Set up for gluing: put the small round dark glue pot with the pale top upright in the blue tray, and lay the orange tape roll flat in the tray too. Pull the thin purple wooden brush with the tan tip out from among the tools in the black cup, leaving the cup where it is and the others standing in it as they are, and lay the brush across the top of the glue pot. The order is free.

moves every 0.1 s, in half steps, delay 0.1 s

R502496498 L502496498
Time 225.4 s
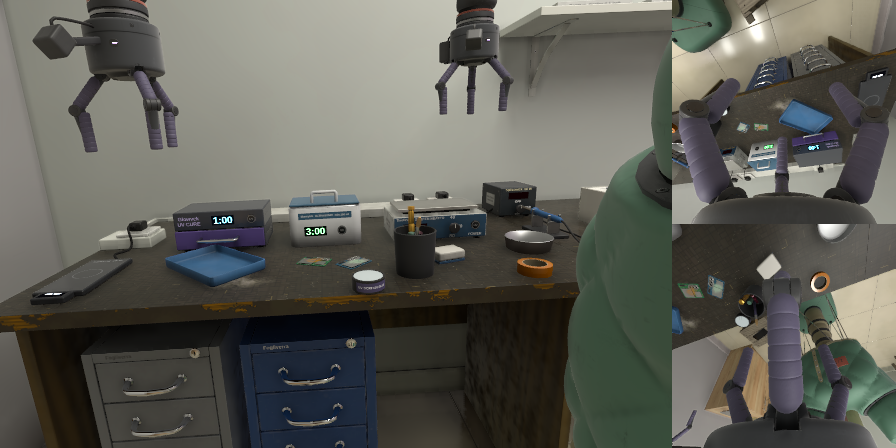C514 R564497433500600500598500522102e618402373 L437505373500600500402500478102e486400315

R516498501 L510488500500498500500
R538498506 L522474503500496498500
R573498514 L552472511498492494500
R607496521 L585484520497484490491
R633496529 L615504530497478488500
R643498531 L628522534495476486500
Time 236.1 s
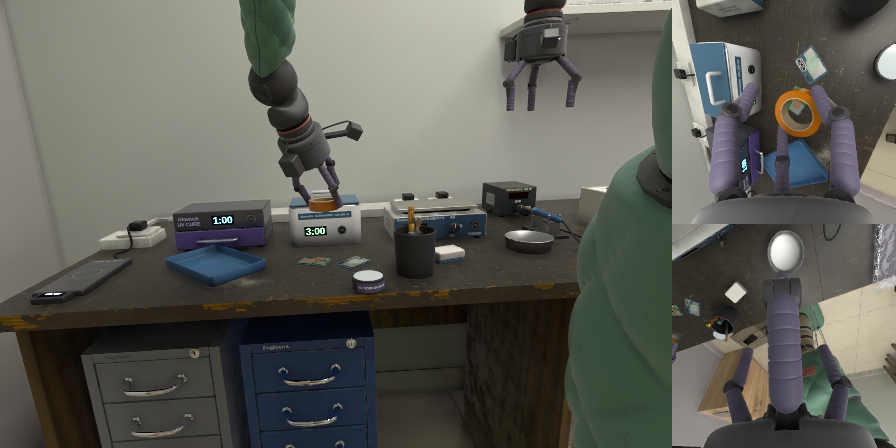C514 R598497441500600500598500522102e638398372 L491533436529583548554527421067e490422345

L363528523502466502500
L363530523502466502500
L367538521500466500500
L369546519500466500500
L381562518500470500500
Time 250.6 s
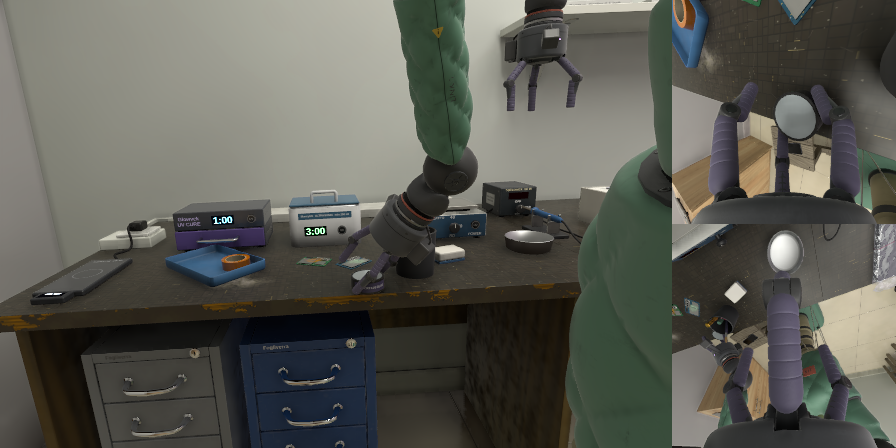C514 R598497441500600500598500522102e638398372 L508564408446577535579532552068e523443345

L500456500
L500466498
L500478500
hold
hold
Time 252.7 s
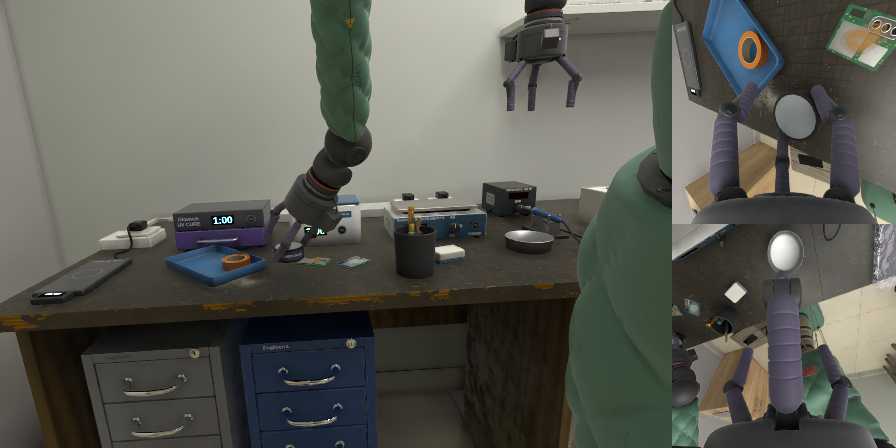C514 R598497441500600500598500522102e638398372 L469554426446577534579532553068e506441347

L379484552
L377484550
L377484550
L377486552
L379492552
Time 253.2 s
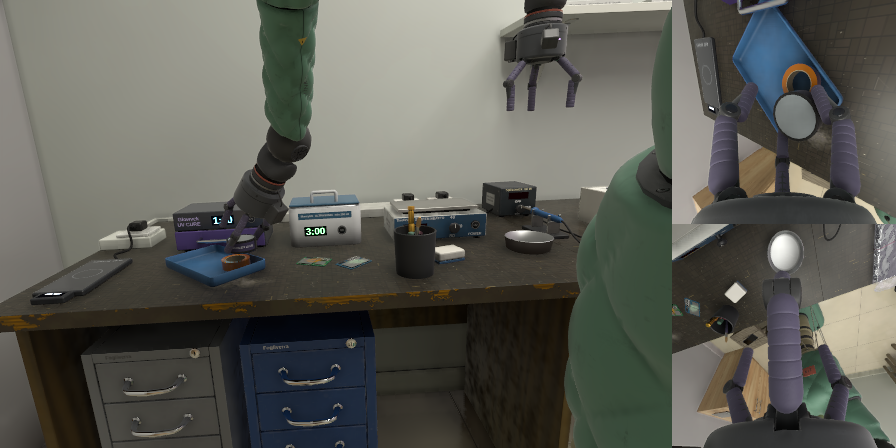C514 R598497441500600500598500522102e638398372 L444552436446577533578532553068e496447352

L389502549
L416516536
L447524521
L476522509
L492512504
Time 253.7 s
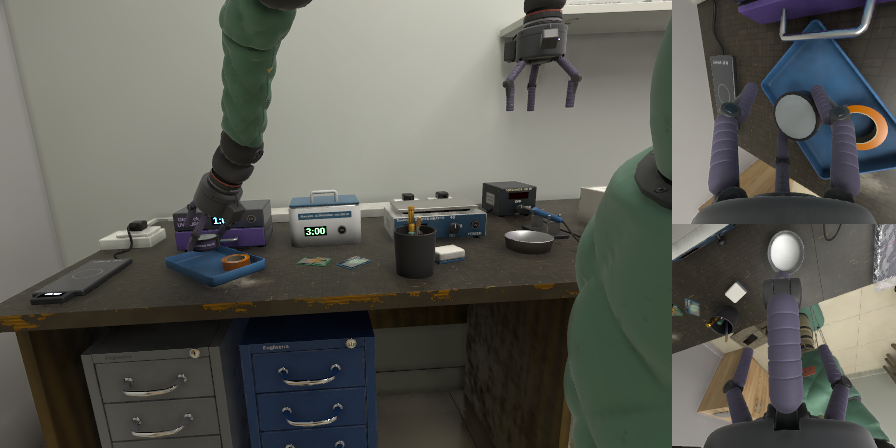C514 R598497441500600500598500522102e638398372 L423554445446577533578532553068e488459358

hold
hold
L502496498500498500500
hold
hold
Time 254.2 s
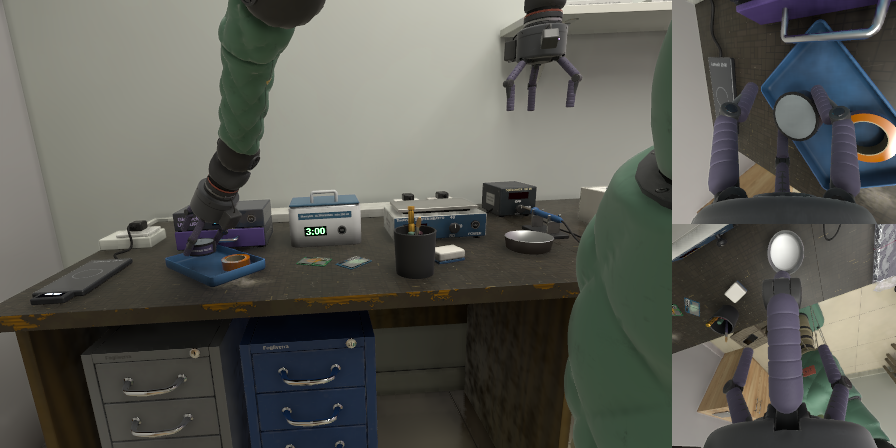C514 R598497441500600500598500522102e638398372 L422556446445577534578532553068e488462359

hold
L506512496
L508528496
L508540496
L504536498502502502500
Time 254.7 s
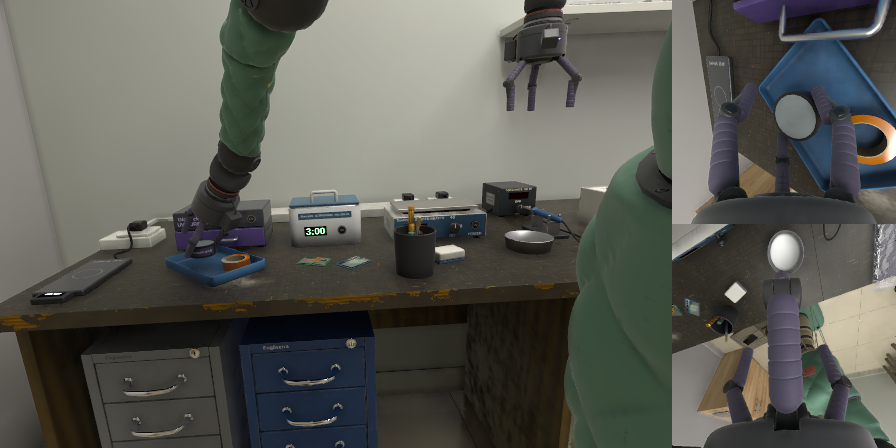C514 R598497441500600500598500522102e638398372 L422558446445577533578532554068e489463359

L502524498
L502514498502500502510
L502504498500500500509
hold
hold
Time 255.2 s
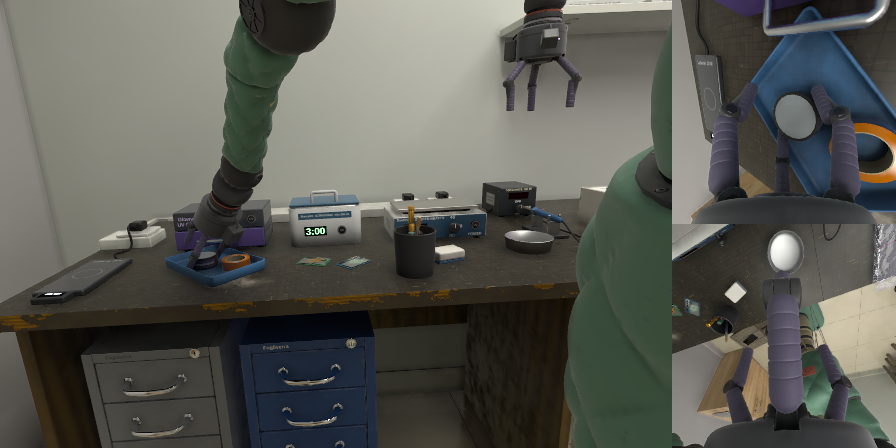C514 R598497441500600500598500522102e638398372 L422563446445576534578532554068e489469360

L504498496
hold
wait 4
L504494496
hold
hold
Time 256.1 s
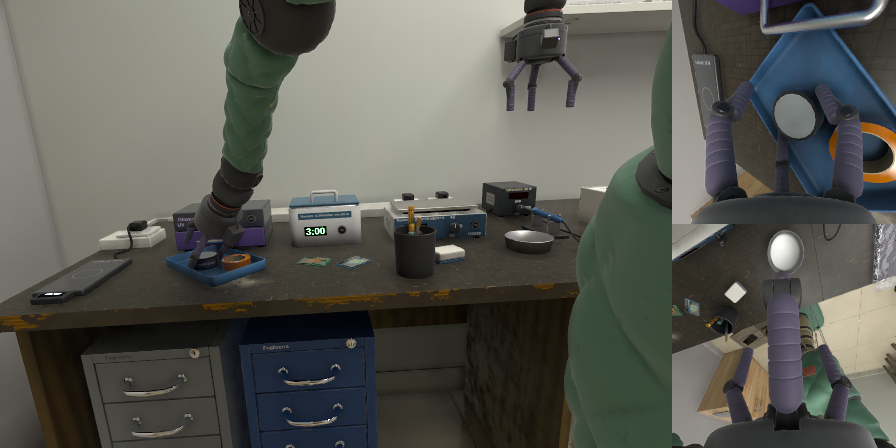C514 R598497441500600500598500522102e638398372 L422564446445577534578532553077e489469360

L504494498
hold
hold
L508474492
L517450487
L539422478496504500500
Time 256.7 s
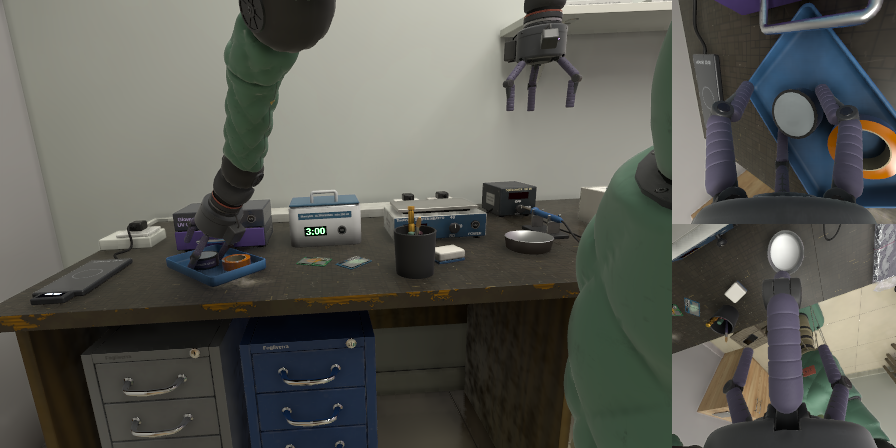C514 R598497441500600500598500522102e638398372 L423561446445577534578532553077e489465359

L566410469492510496460
L598420463484518491460
L620436460477524489460
L636456457471528487460
L642468455467532484460
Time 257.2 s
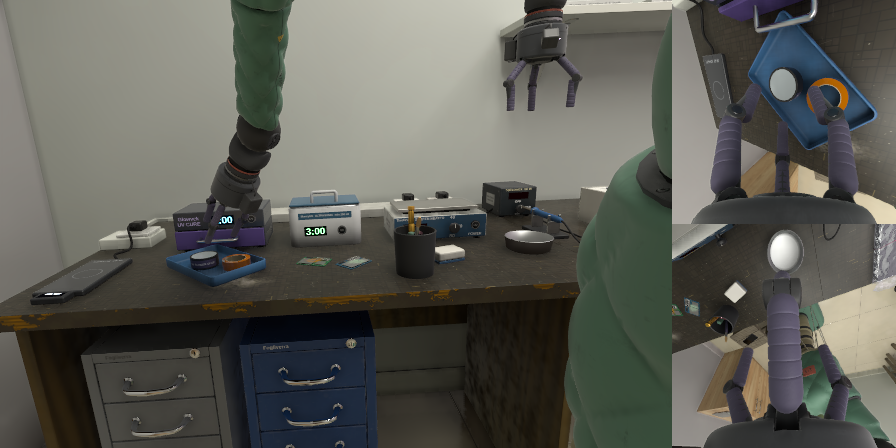C514 R598497441500600500598500522102e638398372 L438548440452581532584533543052e491446355

L645472453467532484500
L645474453467534484500
L647472453467534484500
L647474453467534482500
L647474453465534482500
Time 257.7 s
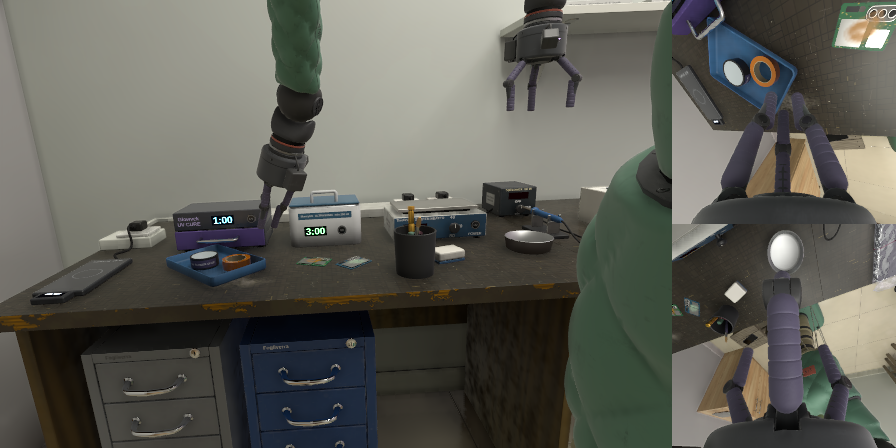C514 R598497441500600500598500522102e638398372 L469542430467592521594530512021e498427353

L646472455465534482500
L647474453465534482500
L645472453467534484500
L645472453467532484500
L645472453467532484500
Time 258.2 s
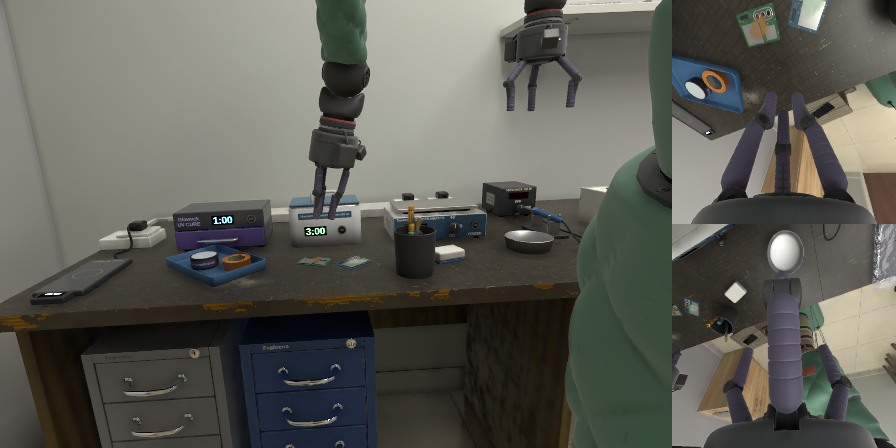C514 R598497441500600500598500522102e638398372 L498537421480598505597520484021e507418354

L645472453467534482500
L647474453465534482500
L644478455465534482500
L638486461467532482500
L609502473475526487500
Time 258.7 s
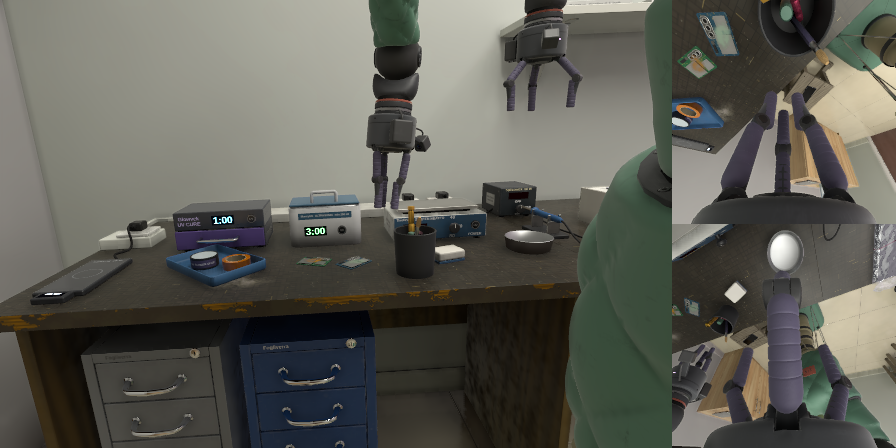C514 R598497441500600500598500522102e638398372 L523533413489599488592506462021e516414356

L575518488483518489500
L540520496490510494500
L520516499
L508506500498502498500
hold
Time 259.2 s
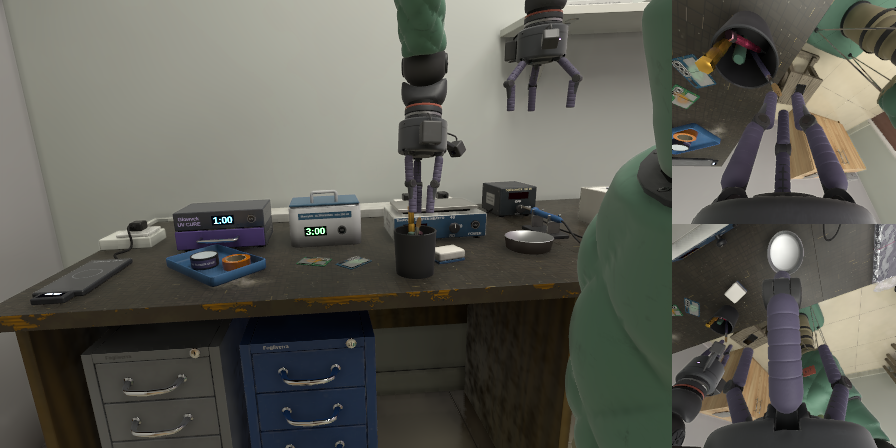C514 R598497441500600500598500522102e638398372 L535536411493597479588496453021e523417361

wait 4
L498498498
hold
hold
L496510504498500500500
L496522510498502500500
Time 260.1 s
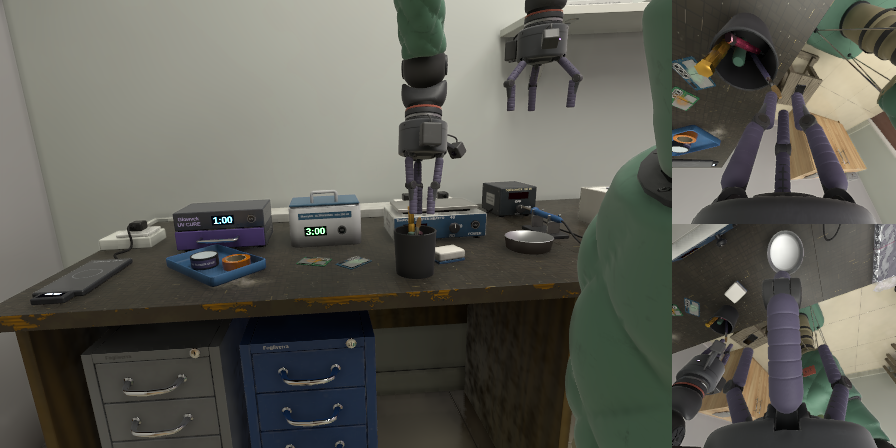C514 R598497441500600500598500522102e638398372 L535537412493597478588496452021e523418362

L495534514
L495538516
L497534514
L497530512500500500500
L500520508
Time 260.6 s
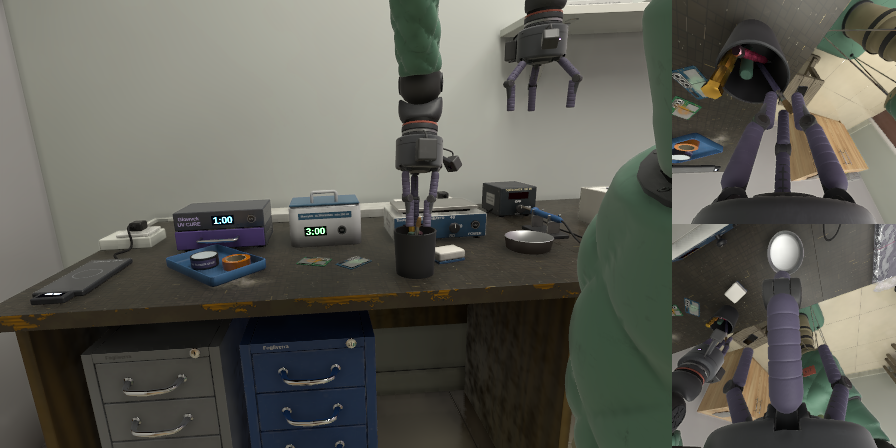C514 R598497441500600500598500522102e638398372 L534543415493597477588495452021e523424366

L498512504
hold
L500500498
hold
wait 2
L502498498500500500479
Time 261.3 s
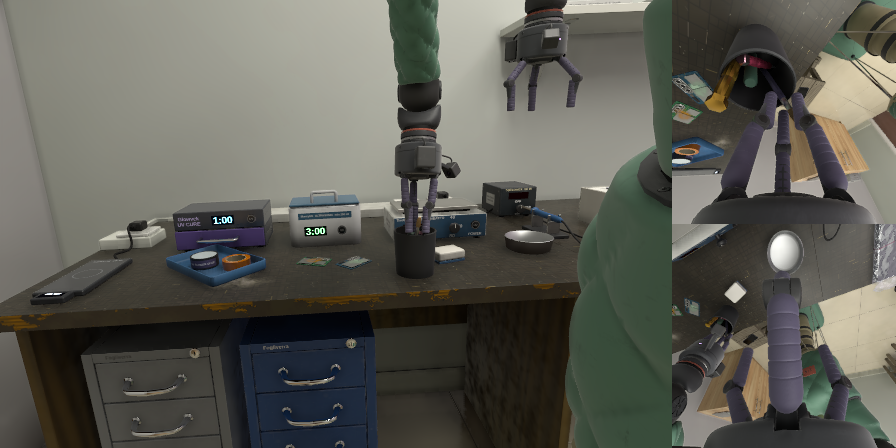C514 R598497441500600500598500522102e638398372 L534546416493597477588495452021e523426367

L502500500
hold
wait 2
L500498498
hold
hold
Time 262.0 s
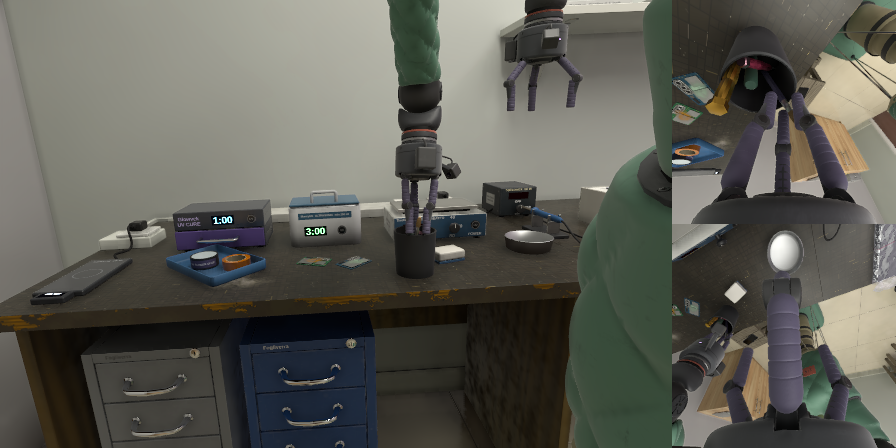C514 R598497441500600500598500522102e638398372 L535546416493597477588495452019e524427368

hold
L500494496
L500480492
L503462488
L505440484
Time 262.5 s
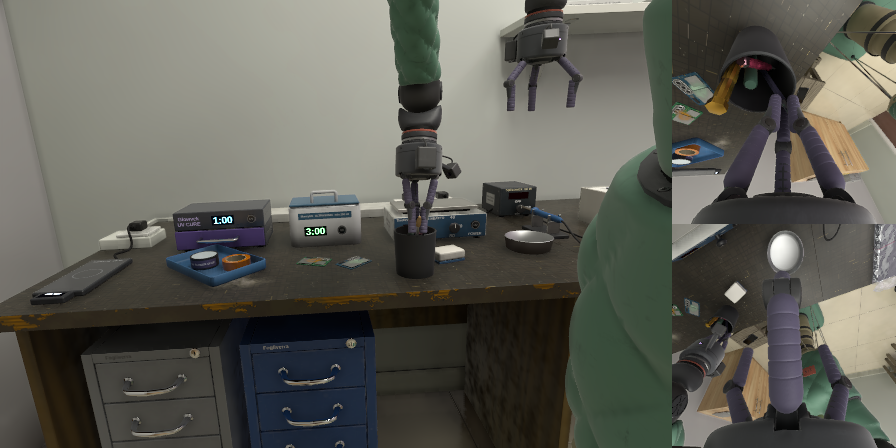C514 R598497441500600500598500522102e638398372 L535546416493597477588495452009e524426367

L507424480
L505412478
L505412478
L505422480
L505440484
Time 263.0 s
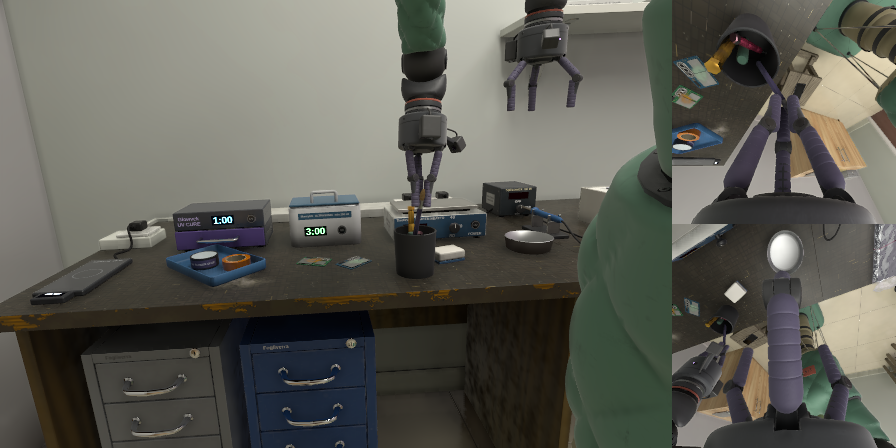C514 R598497441500600500598500522102e638398372 L536530412493597478588495452009e524414359

L503460488
L500476492
hold
L500492496
hold
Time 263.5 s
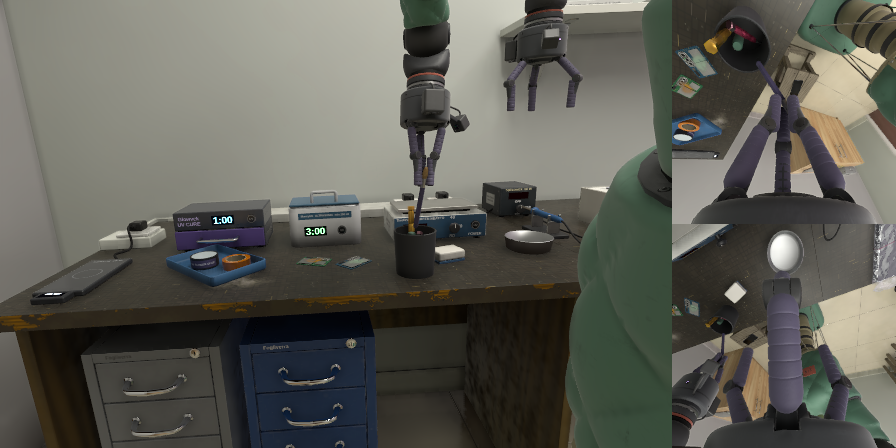C514 R598497441500600500598500522102e638398372 L536524411493597477588495452009e524411357

hold
hold
L490486500504496502500
L476476505508492504500
L449478513515484511500
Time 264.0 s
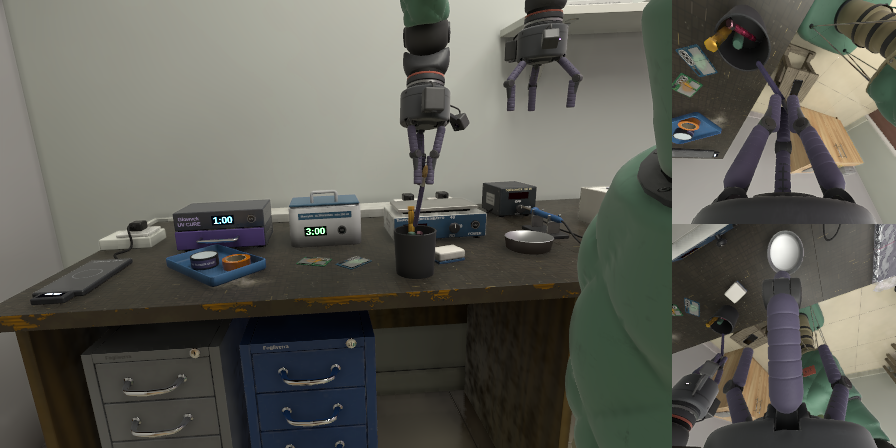C514 R598497441500600500598500522102e638398372 L536523410493597478588496453009e524410357

L427490520521478515500
L409508527527472519500
L402522529529470521500
L400528531529468521500
L400532529531468524500
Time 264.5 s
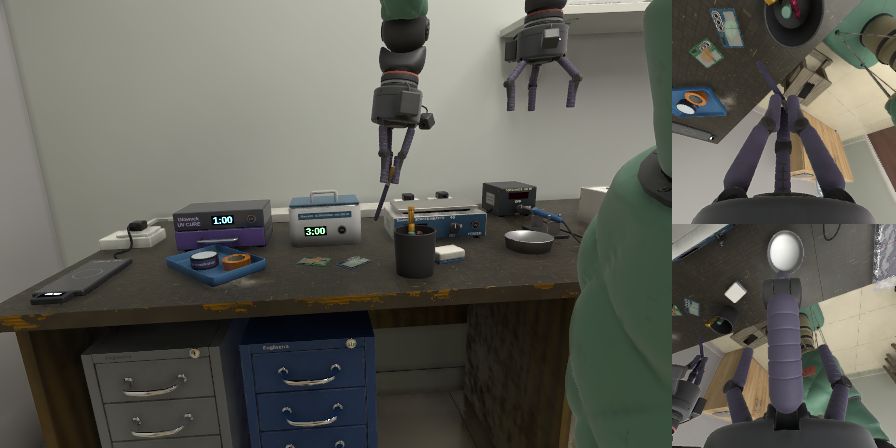C514 R598497441500600500598500522102e638398372 L520524415485598491594512469009e518409353

L400530531531468524500
L400532529531468524500
L400530531531468524500
L398532531531468522500
L398530531531468524500
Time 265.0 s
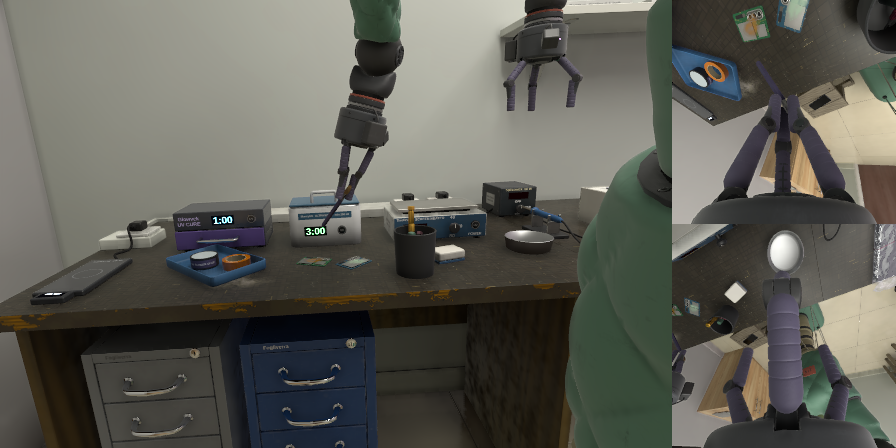C514 R598497441500600500598500522102e638398372 L500531422470595506595530494009e512413353

L400530531533468524500
L400530529531468524500
L400530529531468524500
L400530531531468524500
L398530529531468524500
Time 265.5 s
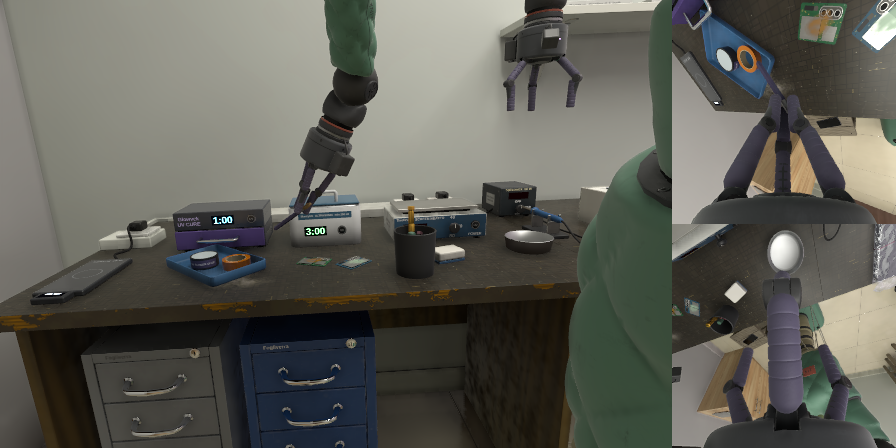C514 R598497441500600500598500522102e638398372 L480537428454587516588542523009e507422355

L400532529533468524500
L400530529533468524500
L400530529531468524500e489590517
L400528529531468524500e489592519
L401530527531468524500e489600525
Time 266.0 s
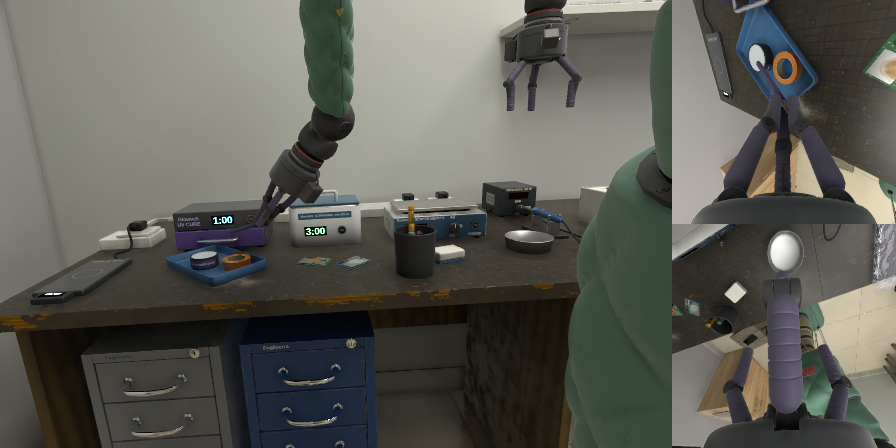C514 R598497441500600500598500522102e638398372 L459544435437575521572547551009e503436358

L401532527531468524500e491606526
L401538527531468524500
L407544525529470521500
L429548518523476517500
L453546512517484513500
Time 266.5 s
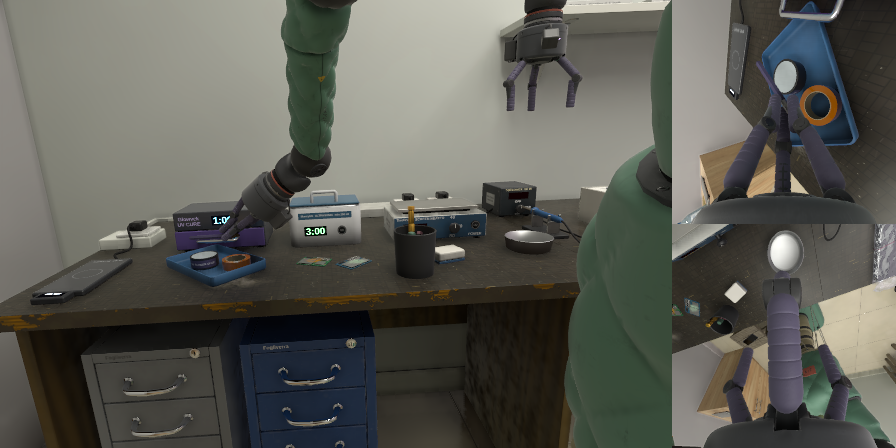C514 R598497441500600500598500522102e638398372 L439552441423561519552544574009e501456363

L476532505
L490518501
L498506500
hold
hold
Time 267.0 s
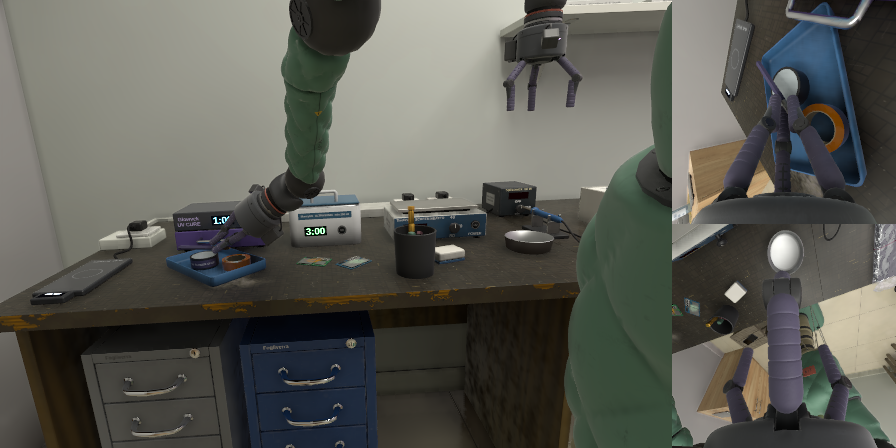C514 R598497441500600500598500522102e638398372 L435558442419556518546541579009e502468365

hold
hold
hold
hold
L504494498
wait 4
L500502498
L500508498500500502500
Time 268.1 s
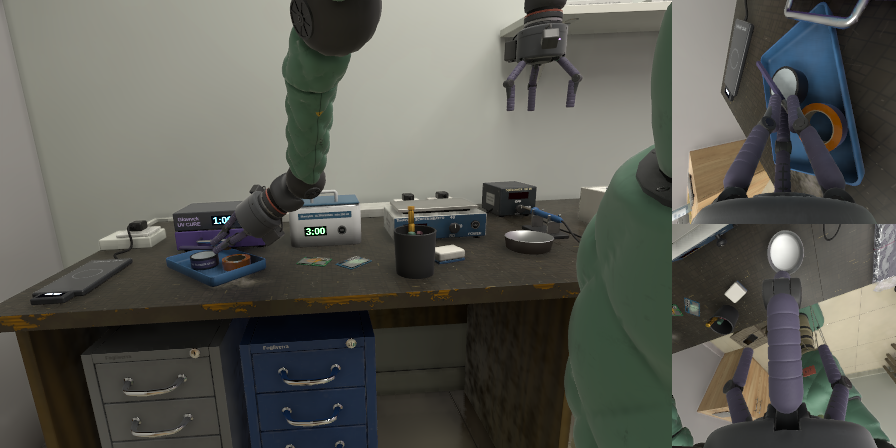C514 R598497441500600500598500522102e638398372 L435558442419556518546541579009e502468365

L500514498
L502514500
L502510500500500502500
L502504498500500502510
hold
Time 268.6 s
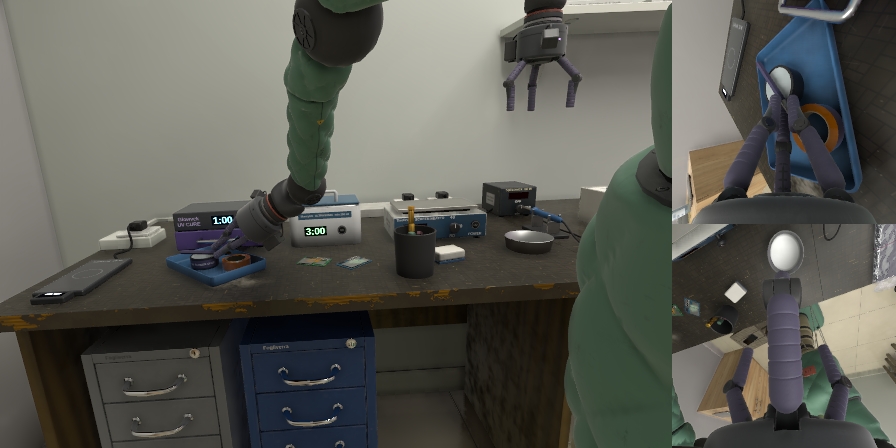C514 R598497441500600500598500522102e638398372 L435561442419555518546542578009e502472365

hold
hold
hold
hold
hold
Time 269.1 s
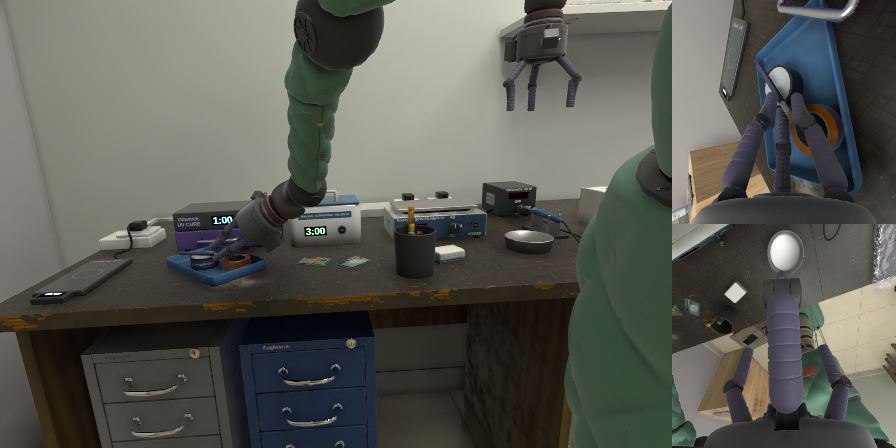C514 R598497441500600500598500522102e638398372 L435561442418555518545542578019e502472365

hold
L506478498
L512458497
L522430495
L535412490502500500540
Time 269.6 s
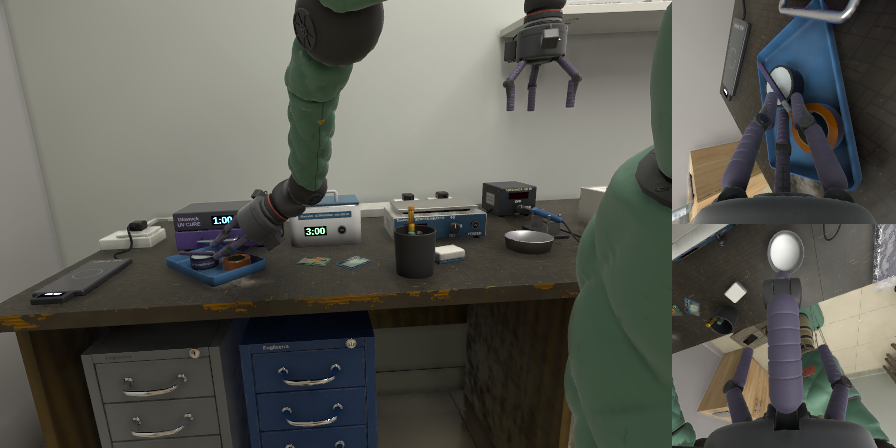C514 R598497441500600500598500522102e638398372 L436560442418555518546542578019e502470365

L551400489500500500540
L561398485500500500540
L557412487500498500540
L545432488500498500540
L528456491500498500540
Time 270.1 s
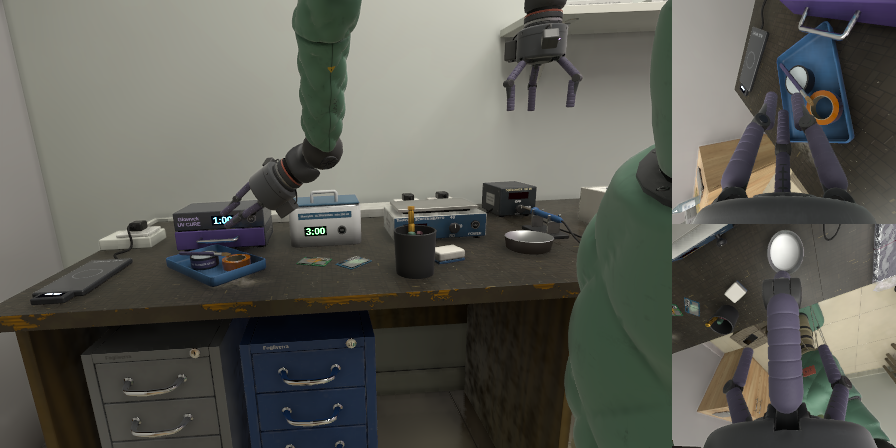C514 R598497441500600500598500522102e638398372 L445542440418555519546542579024e505452362

L514476495500500500532
L506486496
hold
hold
hold
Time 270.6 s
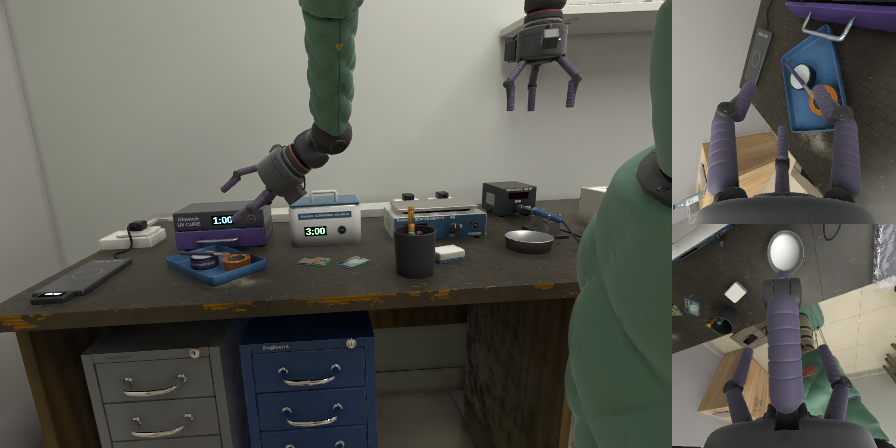C514 R598497441500600500598500522102e638398372 L448537439418555518546542579071e506447361

hold
hold
hold
L502496498
hold
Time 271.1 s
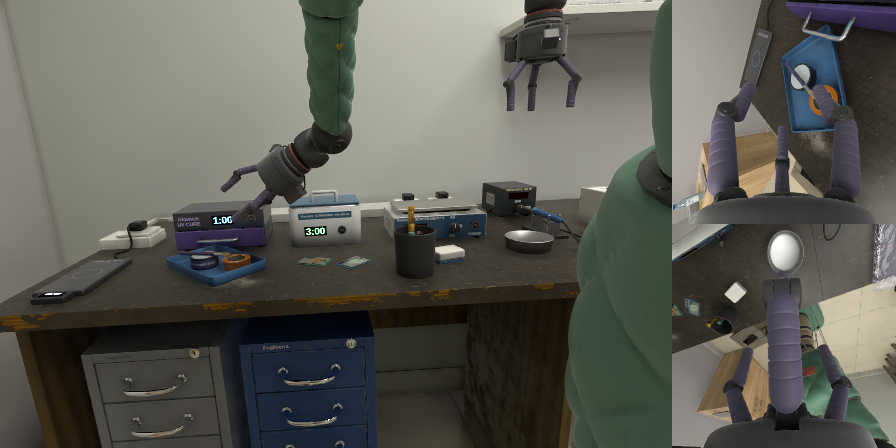C514 R598497441500600500598500522102e638398372 L448536439418555518546542579071e506447361

hold
hold
hold
hold
hold
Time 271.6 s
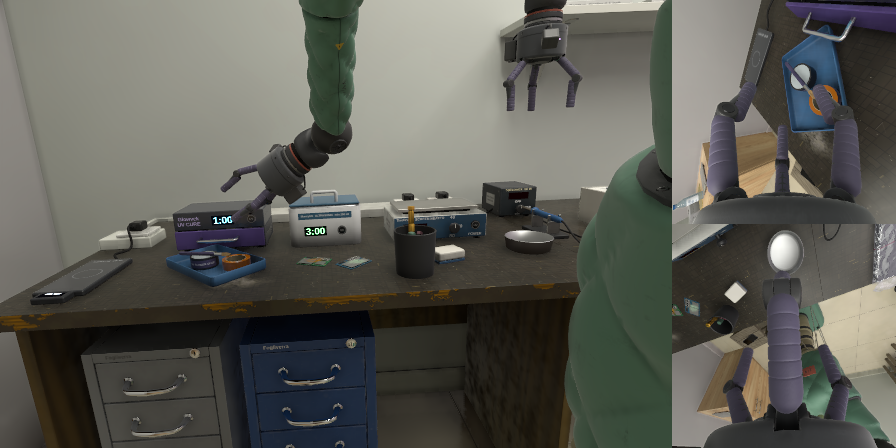C514 R598497441500600500598500522102e638398372 L448536439418555518546542579071e506447361

done
